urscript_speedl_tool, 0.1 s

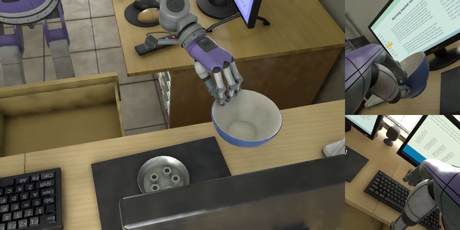R -325 443 455, 0 100 0, 22 0 -97, 96, tips 15 -12 123, 21 106 124, 4 106 125, -13 107 122. L 130 588 497, 35 82 -45, -50 57 65, 1, tips 16 -39 123, 23 -54 125, 5 -54 125, -12 -58 121. Camera 853, 3 80 60, 100 -4 0

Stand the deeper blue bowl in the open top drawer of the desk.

speedl(in_tool([0.001, 0.000, 0.000, 0.00, 0.00, 0.00]), a=5) # right
rq_move(0) # right
set_thumb([0.000, 0.000, 0.000]) # right
set_index([0.000, 0.000, 0.000]) # right
set_middle([0.000, 0.000, 0.000]) # right
set_ring([0.000, 0.000, 0.000]) # right
speedl(in_tool([0.132, 0.128, -0.078, 0.01, 0.37, 0.54]), a=5) # left
rq_move(255) # left
set_thumb([0.000, 0.000, 0.000]) # left
set_index([0.000, 0.000, 0.000]) # left
set_middle([0.000, 0.000, 0.000]) # left
set_ring([0.000, 0.000, 0.000]) # left
